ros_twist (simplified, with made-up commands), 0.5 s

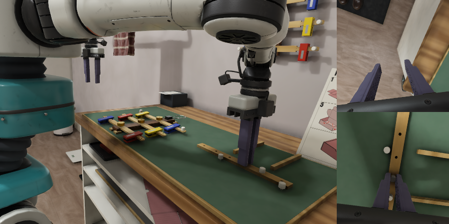R 375 -478 34, 0 0 -100, 97 -25 0, 12. L 523 412 140, 0 0 -100, 24 -97 0, 54. Base. Camera -180 -663 279, 76 61 -23, 63 -78 4

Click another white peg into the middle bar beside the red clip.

right_twist: {linear: {x: 0.020, y: 0.122, z: 0.107}, angular: {x: 0.00, y: 0.00, z: 0.00}}
right_gripper: {position: 0.000}
left_twist: {linear: {x: 0.000, y: 0.000, z: 0.000}, angular: {x: 0.00, y: 0.00, z: 0.00}}
left_gripper: {position: 0.054}
cmd_vel: {linear: {x: 0.000, y: 0.000}, angular: {z: 0.000}}
